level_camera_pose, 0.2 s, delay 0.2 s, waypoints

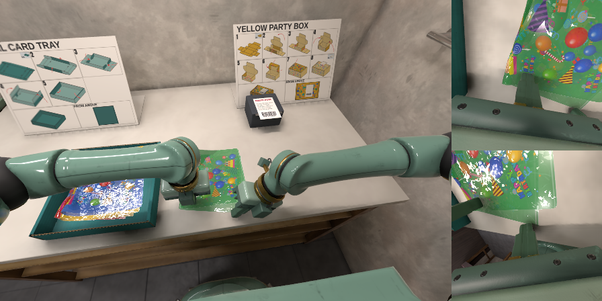R 28 497 163, -51 85 -11, 85 52 10, 0. L -96 500 200, 0 100 0, 99 0 15, 0. Base. Head -8 53. Camera 1293, 0 80 60, 100 0 0
R507624291449585489585552510000 L476625300500600500599500515000 B500500500 E500500

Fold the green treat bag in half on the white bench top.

R507625291449585488585552510000 L473626299500600500600500507000 B500499500
